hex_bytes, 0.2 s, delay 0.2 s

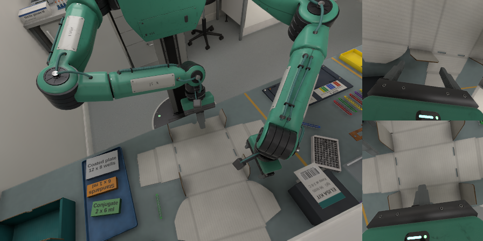R -6 609 396, 9 93 -36, -97 0 -25, 0. L 162 633 251, -3 98 17, -24 -17 95, 96. Base. Camera 689, -12 81 57, 99 14 0

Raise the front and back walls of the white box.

6226A378D7E98DB7F7FFF87880080D800800800213800800800
